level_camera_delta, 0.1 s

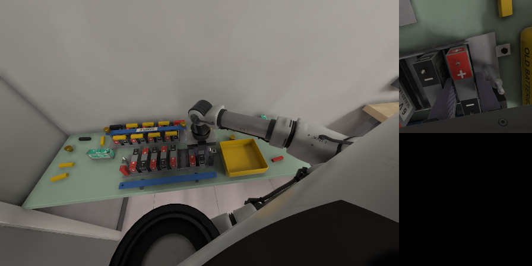R 6 497 326, 0 100 -1, 99 0 13, 31. Base. Head -28 48. Camera 543, 0 75 66, 100 0 0

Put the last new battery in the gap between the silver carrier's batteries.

R500486500500500500500 B500500500
